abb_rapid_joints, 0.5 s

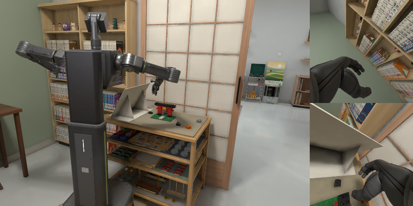R joints 54 64 -64 98 74 -48 1, 545 -287 205, 0 0 -100, 86 51 0, 41, tips 12 13 104, 20 66 105, 5 66 105, -8 34 56, -18 32 50. L joints 38 108 -69 117 -15 -54 124, 440 600 346, 54 45 -71, -54 -45 -71, 41, tips 13 -12 104, 20 -66 105, 5 -66 105, -8 -33 55, -18 -33 50. Torso joints 772. Base. Camera -1158 -622 578, 95 19 -25, 20 -98 3
T_ROB_R: MoveAbsJ [54.0,64.0,-64.1,98.3,73.8,-48.1,0.9], vmax, fine, tool0;
T_ROB_R: g_MoveTo 41.2;
T_ROB_R: Set_thumb [12.3,12.6,104.5];
T_ROB_R: Set_index [20.0,66.5,105.0];
T_ROB_R: Set_middle [5.3,66.2,105.4];
T_ROB_R: Set_ring [-8.4,33.6,55.6];
T_ROB_R: Set_little [-18.2,32.5,50.3];
T_ROB_L: MoveAbsJ [37.8,108.0,-68.6,117.4,-14.9,-54.2,124.2], vmax, fine, tool0;
T_ROB_L: g_MoveTo 41.1;
T_ROB_L: Set_thumb [12.5,-12.2,104.5];
T_ROB_L: Set_index [20.2,-65.8,105.4];
T_ROB_L: Set_middle [5.1,-66.1,105.1];
T_ROB_L: Set_ring [-8.2,-33.4,55.3];
T_ROB_L: Set_little [-18.0,-32.5,50.3];
Set_torso [771.8];
Set_base [0.0,0.0,0.0];

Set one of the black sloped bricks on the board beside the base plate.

T_ROB_R: MoveAbsJ [54.4,56.5,-62.9,86.3,91.9,-53.1,-35.2], vmax, fine, tool0;
T_ROB_R: g_MoveTo 41.4;
T_ROB_R: Set_thumb [12.3,12.7,104.5];
T_ROB_R: Set_index [20.0,66.5,104.9];
T_ROB_R: Set_middle [5.3,66.6,105.3];
T_ROB_R: Set_ring [-8.5,33.5,55.6];
T_ROB_R: Set_little [-18.0,32.5,50.4];
T_ROB_L: MoveAbsJ [37.8,108.0,-68.6,117.5,-14.9,-54.2,124.3], vmax, fine, tool0;
T_ROB_L: g_MoveTo 41.2;
T_ROB_L: Set_thumb [12.7,-12.0,104.5];
T_ROB_L: Set_little [-17.4,-32.4,49.8];
Set_base [-0.1,-0.1,0.0];
